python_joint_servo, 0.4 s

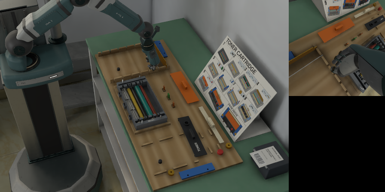R joints -83 49 86 39 69, 90 588 105, -57 -5 -82, 78 26 -57, 9, tips 16 36 123, 23 59 125, 6 60 125. Torso joints 721. Base. Camera 1509 44 1386, -66 24 -71, 34 94 0
arm.servo_j([-1.457, 0.848, 1.499, 0.678, 1.212])
arm.gripper.move(0.009)
arm.move_thumb(0.016, 0.036, 0.123)
arm.move_index(0.023, 0.059, 0.125)
arm.move_middle(0.006, 0.060, 0.125)
torso.move(0.721)
base.move(0.000, 0.000, 0.000)

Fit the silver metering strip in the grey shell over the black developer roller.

arm.servo_j([-1.546, 0.836, 1.550, 0.443, 0.835])
arm.gripper.move(0.016)
arm.move_thumb(0.015, 0.032, 0.125)
arm.move_index(0.024, 0.062, 0.125)
arm.move_middle(0.006, 0.062, 0.126)
